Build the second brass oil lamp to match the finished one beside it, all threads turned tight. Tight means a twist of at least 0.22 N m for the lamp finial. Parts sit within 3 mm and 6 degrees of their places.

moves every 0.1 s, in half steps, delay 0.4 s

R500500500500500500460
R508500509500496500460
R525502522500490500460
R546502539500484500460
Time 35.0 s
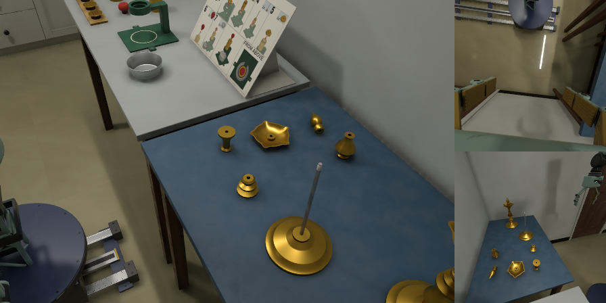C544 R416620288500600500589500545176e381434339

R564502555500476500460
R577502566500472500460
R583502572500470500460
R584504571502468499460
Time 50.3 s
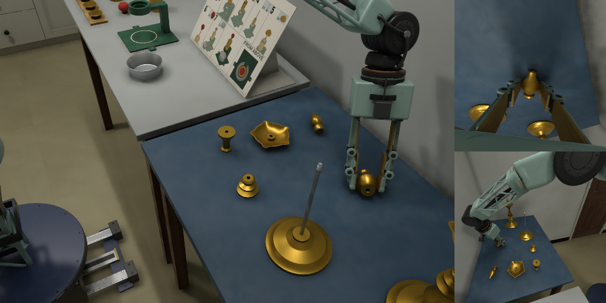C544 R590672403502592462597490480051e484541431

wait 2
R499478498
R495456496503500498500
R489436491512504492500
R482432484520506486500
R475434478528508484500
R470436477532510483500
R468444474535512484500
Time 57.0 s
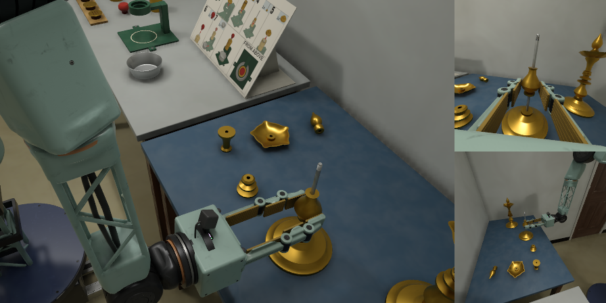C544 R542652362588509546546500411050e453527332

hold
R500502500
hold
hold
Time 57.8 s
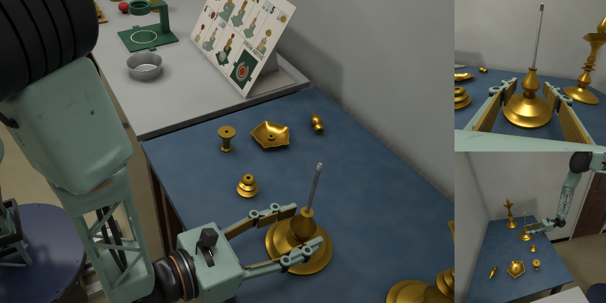C544 R542664362589510545545501411077e455538332

R470468484
R450444476498500501500
R443432476495498506477
R451432488489494515500
R466440504483490521500
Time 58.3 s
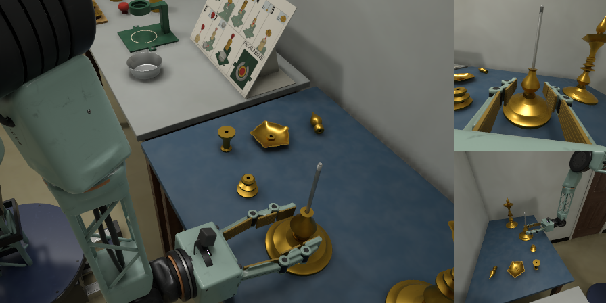C544 R540662361589510545545501411077e455537331

R480452516479488529500
R487458521476490533500
R492462524475490534500
R495464528475490534500
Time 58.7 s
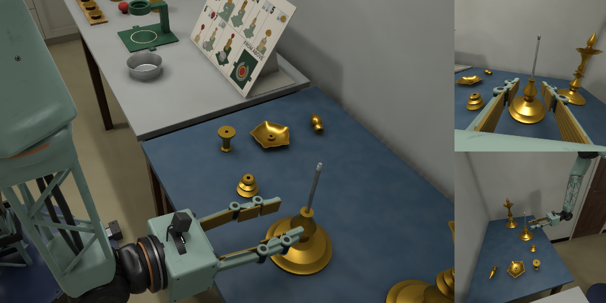C544 R529649357588519545546499411057e447519327

R495466528475488534500
R495466528475490534500
R495472528475490534500
R493476532475490534500
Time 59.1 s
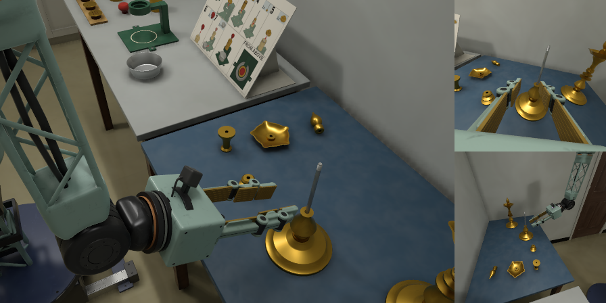C544 R527641362578543545552495415054e442492336

R494484533474490532500
R493490536472492534500
R494496538474492532500
R493502536477494530500
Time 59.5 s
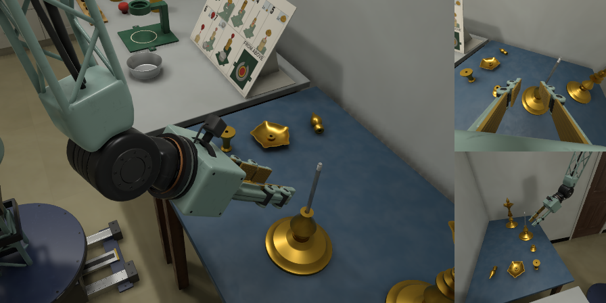C544 R525635368563566541559493419054e438470352

R493510536479494526500
R495516535481494522500
R495520535483494521500
R492526534483494521500
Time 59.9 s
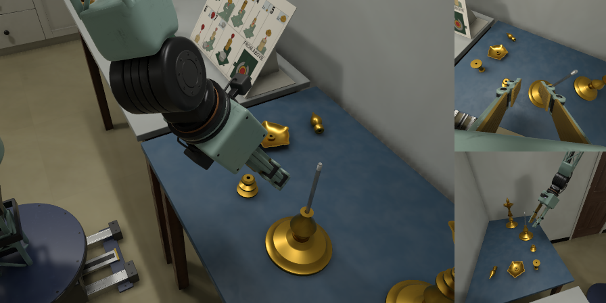C544 R524633375545584531565493424054e436458369

R493530539483494521500
R490538543483496521500
R492544544483496521500
R491548547483494521500
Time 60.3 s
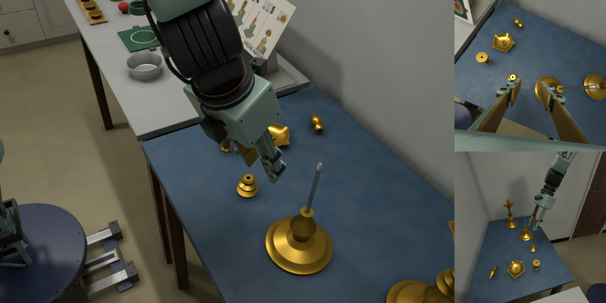C544 R523636382530593522569495428054e440456382

R489552548483494521500
R490550546484496518500
R490540538485496517500
R494528526489496512500
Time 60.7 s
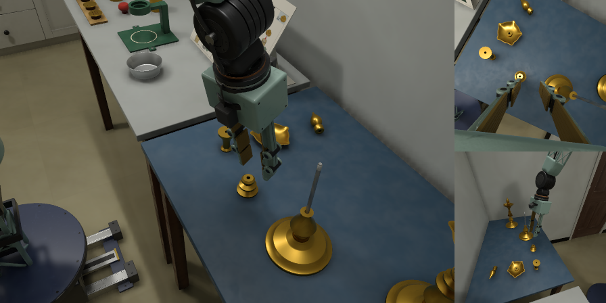C544 R521644391515598512572497431054e446460393

R496518515493498507500
hold
hold
hold
